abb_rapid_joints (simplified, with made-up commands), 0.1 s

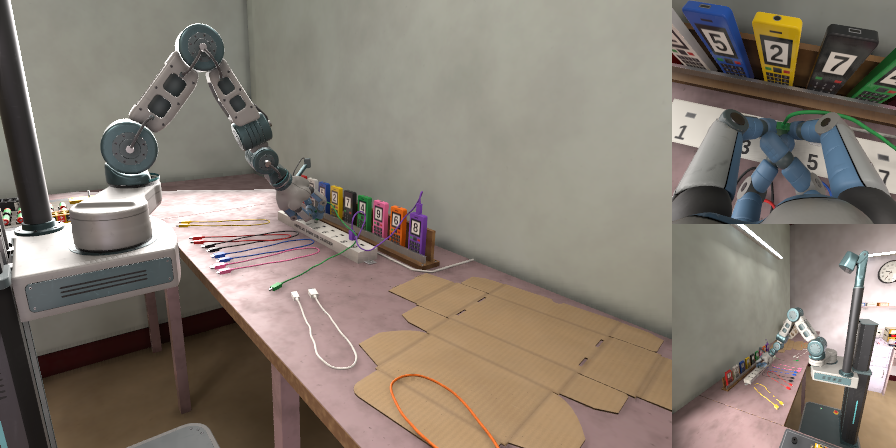R joints -64 73 31 128 -14 -19 114, 604 148 49, 66 12 -74, -37 -81 -46, 0, tips 0 -22 155, 17 0 155, 0 -21 129, 4 0 144. Torso joints 577. Base. Camera -41 -921 416, 54 79 -30, 83 -56 1
MoveAbsJ [-63.8,73.1,31.2,127.8,-13.5,-18.7,114.0], v10, fine, tool0;
g_MoveTo 0.0;
Set_thumb [0.0,-22.4,155.3];
Set_index [16.6,0.0,154.9];
Set_middle [0.0,-20.8,128.6];
Set_ring [4.3,0.0,144.1];
Set_torso [577.5];
Set_base [0.0,0.0,0.0];

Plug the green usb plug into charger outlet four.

MoveAbsJ [-63.3,72.1,33.3,126.5,-12.8,-18.3,114.4], v100, fine, tool0;
Set_thumb [0.0,12.6,132.3];
Set_index [-27.4,0.0,113.9];
Set_middle [0.0,-19.8,133.6];
Set_ring [26.3,0.0,122.1];
Set_torso [576.4];
